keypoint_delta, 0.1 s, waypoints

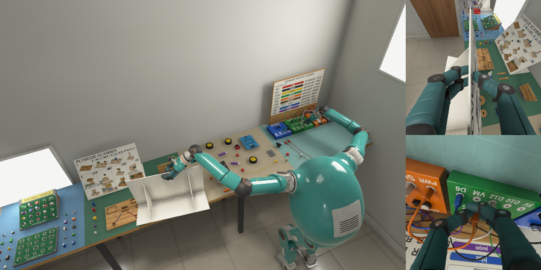R 752 1411 1700, -21 84 50, -81 13 -57, 0, tips 0 -6 143, 12 -4 141, -12 13 147. L -301 1089 931, -78 62 -11, -16 -2 99, 0, tips 0 5 145, 12 -11 145, -12 -6 145. Base. Camera 2305, -6 66 75, 100 8 0

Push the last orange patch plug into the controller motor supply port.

R502514500497499501496499501t500525484i500488492m500469483 L501500499t500474483i500521489m500527483 B500500500
